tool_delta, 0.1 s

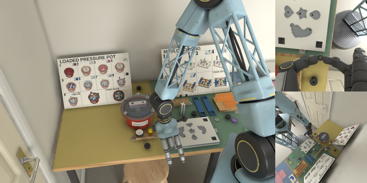R 119 931 727, 18 98 3, 17 0 -99, 13, tips 0 -21 158, 30 110 169, 0 15 160, -30 108 169. Camera 974, -3 64 77, 100 4 0

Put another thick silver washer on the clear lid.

R499471459497500511496t500502499i500506496m500498499r500502499
